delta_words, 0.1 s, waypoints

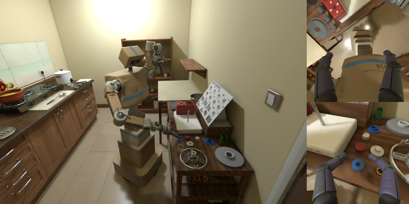R 185 758 959, 84 50 21, 24 1 -97, 54, tips 0 -36 146, 0 35 146. L 30 342 1286, 0 100 0, -52 0 -85, 126, tips 0 75 146, 0 -74 147. Base. Camera 822, -2 43 90, 100 4 0

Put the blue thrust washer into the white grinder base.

R down 45 near 1 open 1t500499500i500501500 L right 0 tipaway 0 B500501499
